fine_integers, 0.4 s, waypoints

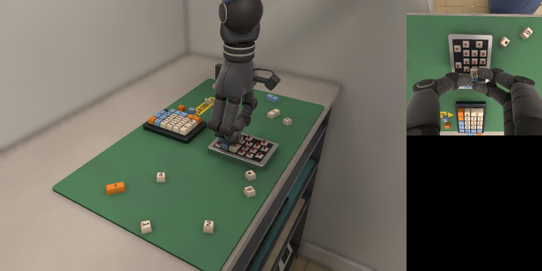R 703 -109 50, 0 0 -100, -44 90 0, 4, tips 0 -16 159, 15 15 161, -15 7 158. Base. Camera 194 257 458, 73 -41 -55, -49 -87 -1
70255,-10918,4987,7053,-30590,-32,431,0,-1588,15872,1517,1452,16088,-1517,733,15818,0,0,0

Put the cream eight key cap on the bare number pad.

70202,-10949,4024,6998,-30658,-58,0,0,-1135,15623,1517,682,15637,-1517,749,15864,-3,-10,-11
